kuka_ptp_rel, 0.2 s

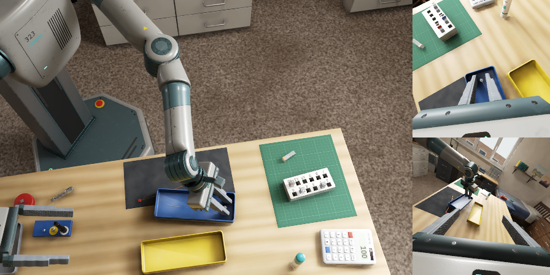R joints -33 60 51 127 100 -48 136, 501 -462 216, 81 49 -33, 58 -74 34, 128. L joints 82 -17 -91 40 -122 77 75, 790 -160 22, 44 10 -89, 23 -97 0, 26. Torso joints 603. Camera 963 -528 1221, -24 40 -88, 89 46 -4

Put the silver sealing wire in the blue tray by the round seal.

L: PTP_REL {A1 0.49, A2 0.23, A3 0.22, A4 0.57, A5 0.23, A6 0.52, A7 0.08}
L: GRIP(26.0)
